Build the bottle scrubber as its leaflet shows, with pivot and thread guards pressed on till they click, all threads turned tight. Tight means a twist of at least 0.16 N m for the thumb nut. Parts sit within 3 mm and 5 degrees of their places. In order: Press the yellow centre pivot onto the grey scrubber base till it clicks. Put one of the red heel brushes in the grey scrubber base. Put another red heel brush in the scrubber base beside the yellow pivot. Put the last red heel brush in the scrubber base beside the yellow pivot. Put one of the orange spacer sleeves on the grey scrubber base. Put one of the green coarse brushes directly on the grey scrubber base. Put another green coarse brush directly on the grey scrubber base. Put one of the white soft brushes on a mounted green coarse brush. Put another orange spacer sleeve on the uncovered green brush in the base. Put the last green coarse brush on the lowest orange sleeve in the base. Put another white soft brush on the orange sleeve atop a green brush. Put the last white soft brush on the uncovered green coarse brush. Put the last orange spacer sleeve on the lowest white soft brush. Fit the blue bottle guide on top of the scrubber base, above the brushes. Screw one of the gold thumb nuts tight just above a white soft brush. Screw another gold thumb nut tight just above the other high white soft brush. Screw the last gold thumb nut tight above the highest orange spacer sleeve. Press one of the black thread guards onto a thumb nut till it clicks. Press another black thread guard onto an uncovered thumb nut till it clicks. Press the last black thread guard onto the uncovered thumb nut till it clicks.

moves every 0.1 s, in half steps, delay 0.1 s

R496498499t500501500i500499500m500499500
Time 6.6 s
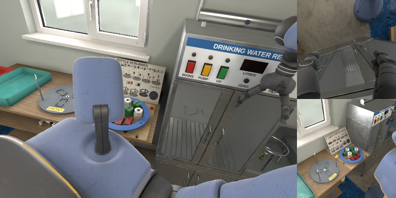C534 R631590390501600500416500554152t500408677i515590678m485590678e610506281

R495502489t500509500i500491500m500491500e501504481
R491506474t500512500i500488500m500488500e489496463
R485508451t500511500i500489500m500489500e483498440
R481512429t500508499i500490499m500490499e475498420
R480518416t500507499i500489499m500489499e484512407
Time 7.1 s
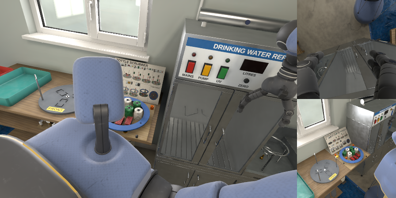C534 R629592379501600500416501554131t500422677i515576679m485576679e604504270

R479518413t500506500i500489500m500489500
R481518417t500506500i500488500m500488500
R481516424t500507500i500488500m500488500e482516420
R484510441t500508500i500488500m500488500e468502440
R487502462t500508500i500488500m500488500e482506459
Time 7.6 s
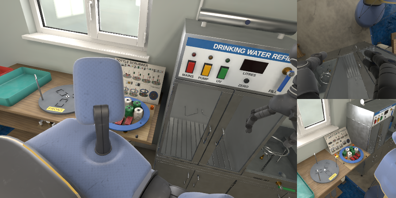C534 R624597358501600501416500554103t500432677i515558678m485558678e599507248

R493502481t500509500i500488500m500488500
Rt500509500i500488500m500488500
Rt500510500i500488500m500488500
Rt500510500i500488500m500488500
Rt500510500i500488500m500488500
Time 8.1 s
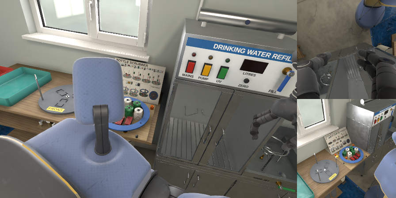C534 R624597356501600500416500554072t500446677i515540678m485540678e598508246

R496498499t500511500i500495500m500495500
Rt500512500i500495500m500495500
R493496500t500512500
Rt500503500i500499500m500499500
Rt500504499i500495499m500495499
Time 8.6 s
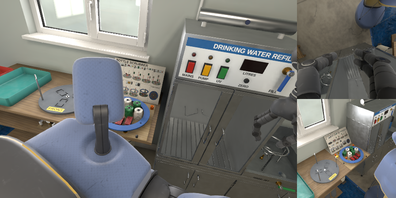C534 R623597356501600500416500554048t500462677i515532678m485532678e598507247

Rt500503500i500499500m500499500
Rt500504499i500498499m500498499
Rt500509498i500494499m500494499
Rt500501500i500501500m500501500
R496500499t500504500i500498500m500498500e512506489
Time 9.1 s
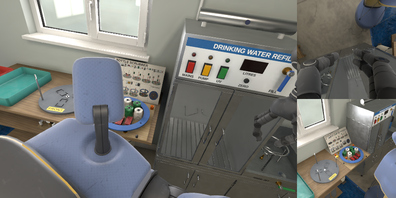C534 R623597356501600500416500554037t500468675i515528677m485528677e598507247

Rt500499501i500504501m500504501e515504488
Re518502488
Re521502487
Re521500487
Re522498489
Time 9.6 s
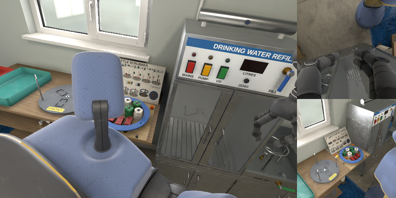C534 R623597356501600500416500554041t500468676i515531678m485531678e600505246

Re525494488
Re528492487
R497500498e529492486
Re529492486
Re529490489
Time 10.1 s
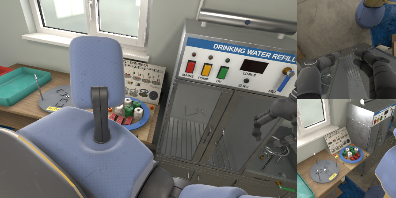C534 R623597355501600500416500554041t500468676i515531678m485531678e606500246

Re531490490
Re531490490
R496500499e531490490
Re531490490
Re529490489
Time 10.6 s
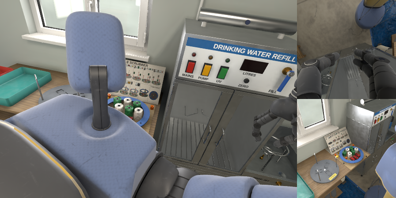C534 R623597356501600500416500554041t500468676i515531678m485531678e612493247

Re528490490
Re528490490
Re528490490
Re528490490
Re527490492
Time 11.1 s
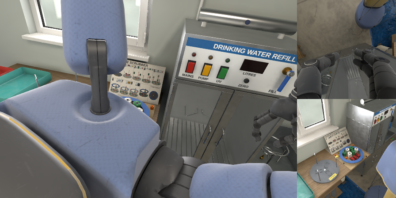C534 R623597356501600500416500554041t500468676i515531678m485531678e618486248

R496498499e527490492
Re527492492
Re527492492
Re527492492
Re526492491
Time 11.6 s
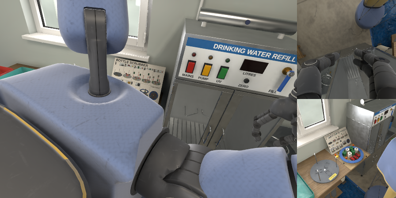C534 R623597356501600500416500554041t500468676i515531678m485531678e623479251

R496496499e521498490
R496496499e518502488
Re516504487
hold
Re512508486
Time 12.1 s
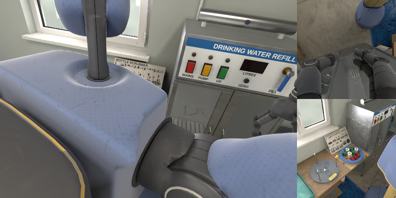C534 R623597356501600500416500554041t500468676i515531678m485531678e626476252

hold
hold
hold
hold
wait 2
Re509512487
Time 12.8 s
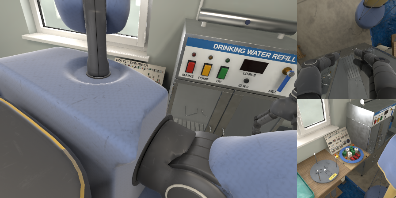C534 R623597356501600500416500554041t500468676i515531678m485531678e626475252

hold
Re515508488
R496500499e517506490
Re518502491
Re518504491
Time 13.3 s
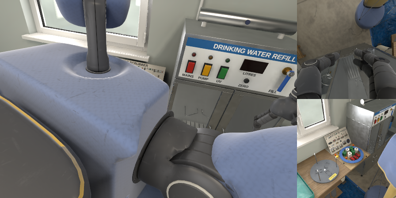C534 R623597355501600500416500554041t500468676i515531678m485531678e629472254

Re518500491
Re520500492
Re522498493
Re523496494
Re523496494
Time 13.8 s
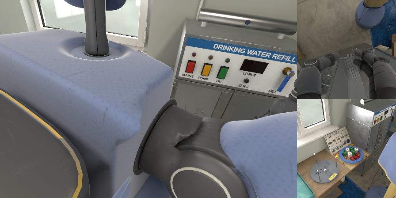C534 R623597356501600500416500554041t500468676i515531678m485531678e633467257

Re523496494
Re523496494
R496498499e523496494
Re523496494
Re523496494
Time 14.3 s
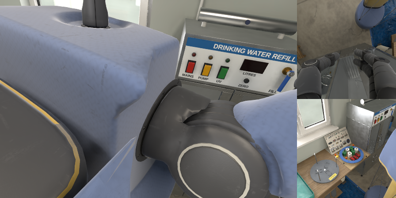C534 R623597356501600500416500554041t500468676i515531678m485531678e637461261

Re523496494
Re523496494
Re523496494
Re522494496
Re521494495
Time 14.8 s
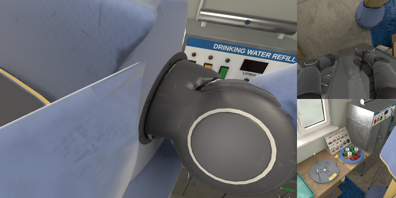C534 R623597356500600500416500554041t500468676i515531678m485531678e642454266

Re520496492
Re520498492
R497496498e520498492
Re522496493
Re521496495
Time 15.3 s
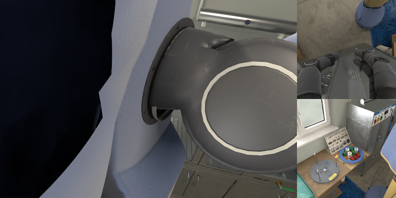C534 R623597355501600500416500554041t500468676i515531678m485531678e647449272

Re516500491
Re513504485
R496496499e511508481
Re509508480
hold
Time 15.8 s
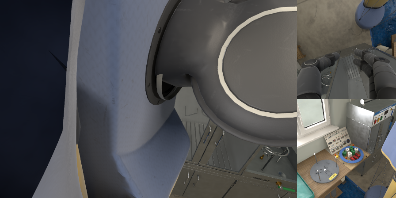C534 R623597355501600500416500554041t500468676i515531678m485531678e650445275

Re507510478
hold
hold
hold
hold
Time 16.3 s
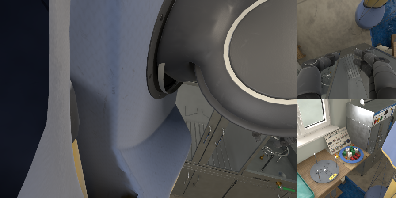C534 R623597356501600500416500554041t500468676i515531678m485531678e650445276

hold
hold
B499503502
B496509507
B491516512
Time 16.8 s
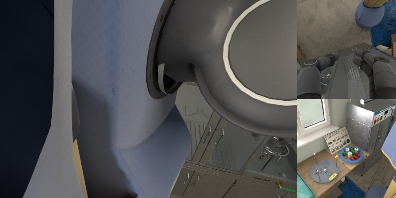C534 R622597357500600501415500553041t500468676i515531678m485531678e648445278

B488524517
B485531523
B481537528
B477543532
B475548535
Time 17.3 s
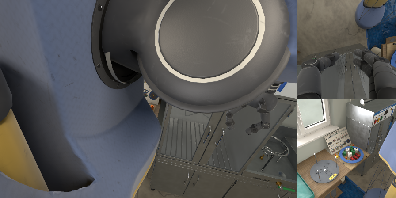C534 R595597373500600500411500545041t500468676i515531678m485531678e630444296

B473552539
B470557541
B470559542
B468560545
B466563547
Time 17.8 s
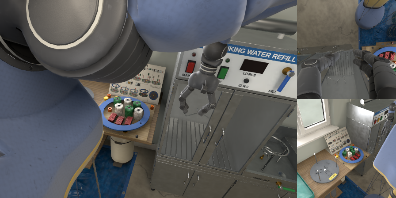C534 R547596393501600501405500530041t500468676i515531678m485531678e597446321

B467561547
B468559546
B469557543
B470555541
B472551539
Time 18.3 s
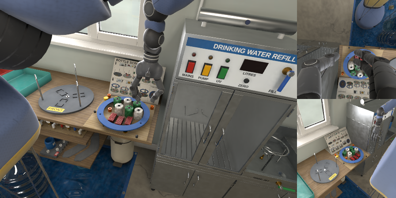C534 R497597407500600501401500513041t500468676i515531678m485531678e557446344

B475547536
B479542531
B482536526
B485529522
B488523517
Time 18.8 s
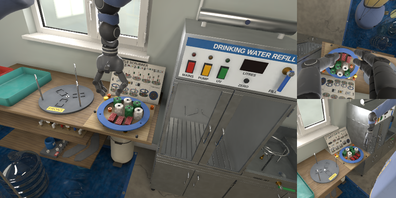C534 R461597412501600501400501502041t500468676i515531678m485531678e528446356

B492516511
B496508506
hold
hold
hold
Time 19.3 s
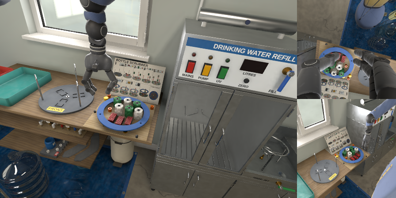C534 R455597412500600501400500499041t500468676i515531678m485531678e522446357

hold
hold
hold
R501500498
hold
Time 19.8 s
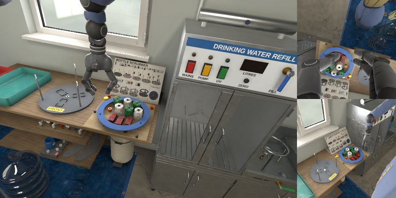C534 R455597412500600501400500499041t500468676i515531678m485531678e522446357

R502500497500502500500
R504500498
R507500497501502498500
R507498497
R507498497502502501500
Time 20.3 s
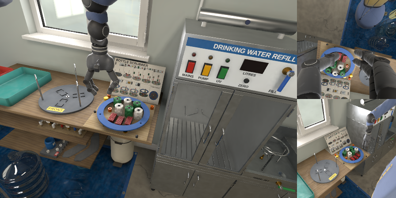C534 R457597412501600501400501501041t500468676i515531678m485531678e523447355

R509498497502504501500
R512498496501504498500e505498486
R511498498501504498500e502494487
R511498498
R515498496501504498500
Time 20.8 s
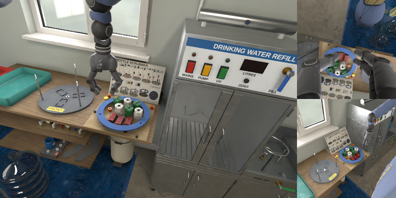C534 R460596412500600502400500504041t500468676i515531678m485531678e525447351

R516498494503504499500
R516500494503504499500
R515500496501506498500e511504481
R517498497500506500500e507502478
R518498495502504501500e509506472
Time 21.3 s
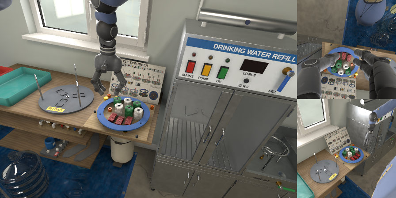C534 R466595411500600503400500509041t500468676i515531678m485531678e528449344

R519500493503504499500
R519500493503506499500
R518502495502506501500
R518502495502506501500
R517502492500506500500
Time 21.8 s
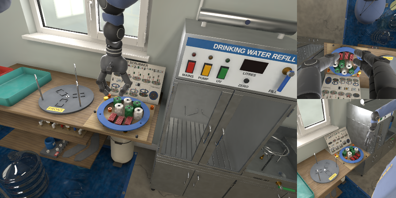C534 R472596410499600505401499514041t500468676i515531678m485531678e532452336

R518504491500506500500
R517504492502506501500
R516506491502506501500e515522467
R516506491502506501500e514524468
R516506491502506501500e514524468
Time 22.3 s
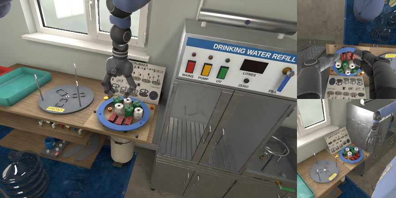C534 R477597408498600506402497520041t500468676i515531678m485531678e535457328

R514508493502506501500e515526471
R513510492502506501500e514526473
R511512491501506503500e512526472
R508512491501506503500e514530473
R508512491501504503500e512530475
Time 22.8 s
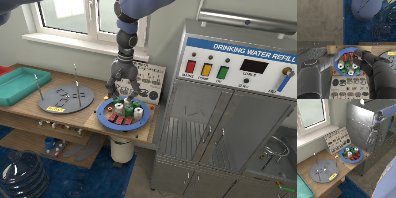C534 R481599407496600508404494526041t500468676i515531678m485531678e539465320

R507514493501504503500e512530475
R504514493501504503500e511532476
R501516496502504504500e510534478
R499518494501504506500e510536478
R499518494e511538483
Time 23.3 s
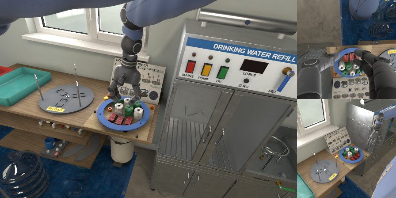C534 R483604405491599509405489529041t500468676i515531678m485531678e542474314

R497518498501502503500e510536485
R494518498499504504500e509534487
R491520499499502504500e508538491
R491520499499500504500e508540491
R488522499499500504500e508540491
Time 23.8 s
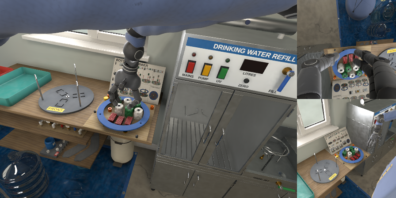C534 R482609405487599509406485531041t500468676i515531678m485531678e544486311

R486522503499502504500e508538496
R485522504499500504500e506538502
R484520506499498504500e505538503
R479520505501498506500e502536504
R479520505e503538502
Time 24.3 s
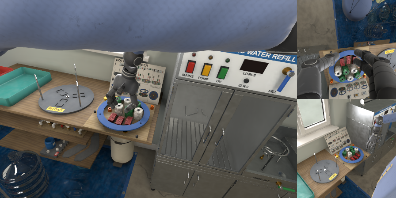C534 R478615407482598508407480531041t500468676i515531678m485531678e546497312

R478520507501498503500e503540507
R476520508499498504500
R474518509499496504500
R475518512499496504500
R472518513499496504500
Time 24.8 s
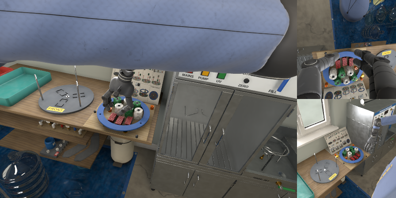C534 R472620410478597508407477528041t500468676i515531678m485531678e546507316

R472516513501494503500
R472514513501494503500e499530523
R472514513499494502500
R471514514499494502500
R473514515499494502500e498522528
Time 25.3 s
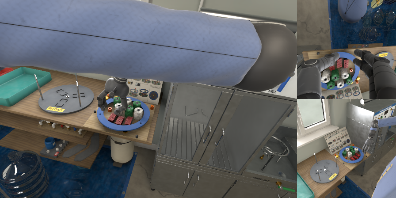C534 R465625414475597505406474523041t500468676i515531678m485531678e545518323

R473510515500494500500e498500535
R468510519502492501500
R460512524500490500500
R458512527500488500500
R462510527500488500500e490514554
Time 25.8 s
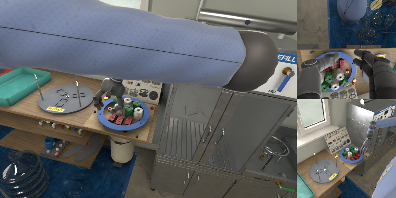C534 R458627418473596504405473517041t500468676i515531678m485531678e544522332

R472506520501490498500e492504540
R475504515501492498500e491502538
R477504516499492497500e493504536
R479502517499492497500e491504538
R480500515499492497500e493500532
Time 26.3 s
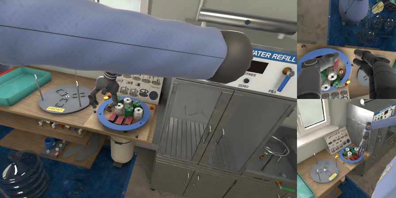C534 R452628424475597501404475509041t500468676i515531678m485531678e541523344

R480498515501492498500e491500530
R483498515501492496500e491494535
R484500516501492496500e490492537
R486498517501492496500e490496532
R487496515501492496500e489492534
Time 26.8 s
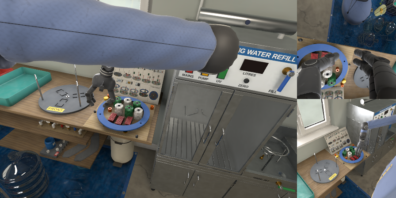C534 R448628429478597500403478502041t500468676i515531678m485531678e539522353

R485496514501492496500e490488532
R488494514501494496500e490490529
R491494513501494496500e489486531
R493494514502492494500e490484529
R494494515502492494500e489488527
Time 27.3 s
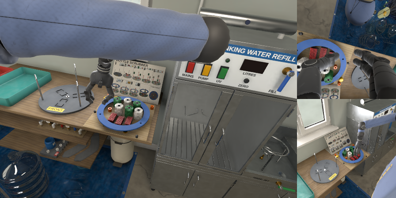C534 R445626433482598499402482495041t500468676i515531678m485531678e536518362

R494494513502494494500e489486527
R495494511500496493500e492486523
R497492512500494493500e490486525
R498490513501494496500e490478525
R498490513501496496500e492480519
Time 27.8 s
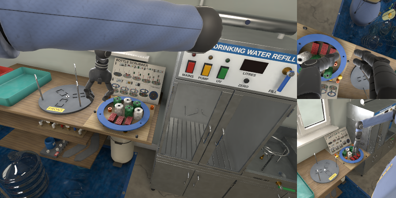C534 R445625437487599499401487489041t500468676i515531678m485531678e533514369

R499490512502496494500e490484522
R499492509502494494500e491484520
R499494509502496494500e492484519
R500492510502496494500e492484516
R502492508501496496500
